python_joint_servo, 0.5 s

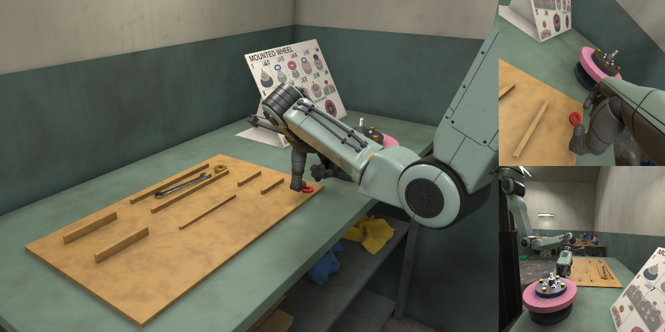R joints -4 10 94 -38 -98 76, 569 -91 25, 0 -2 -100, 17 -98 2, 23, tips 22 27 128, 22 86 130, 8 52 90, -13 49 80. Torso joints 734. Base. Camera -116 556 493, 75 -52 -41, -57 -83 0
arm.servo_j([-0.070, 0.178, 1.639, -0.670, -1.703, 1.333])
arm.gripper.move(0.023)
arm.move_thumb(0.022, 0.027, 0.128)
arm.move_index(0.022, 0.086, 0.130)
arm.move_middle(0.008, 0.052, 0.090)
arm.move_ring(-0.013, 0.049, 0.080)
torso.move(0.734)
base.move(0.000, 0.000, 0.000)

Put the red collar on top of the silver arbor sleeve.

arm.servo_j([-0.075, 0.183, 1.584, -0.672, -1.661, 1.374])
arm.gripper.move(0.024)
arm.move_thumb(0.023, 0.026, 0.128)
arm.move_middle(0.008, 0.052, 0.089)
arm.move_ring(-0.013, 0.048, 0.079)
